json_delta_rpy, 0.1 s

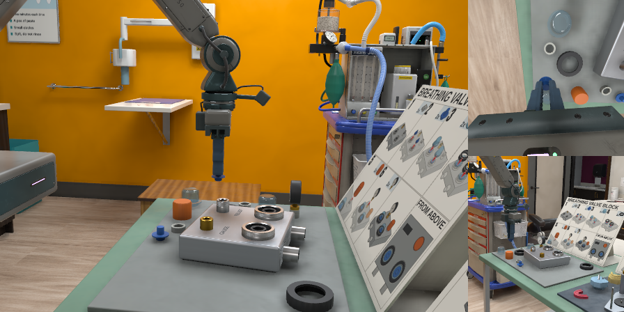R 538 162 88, 0 0 -100, 8 -100 0, 10. Base. Camera 642 -716 290, -8 98 -20, 100 9 3

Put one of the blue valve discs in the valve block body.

{"arm": {"position": {"x": 7.2, "y": -20.2, "z": 4.8}, "rotation": {"roll": 0.0, "pitch": 0.0, "yaw": 0.3}, "grip": 0.00}}
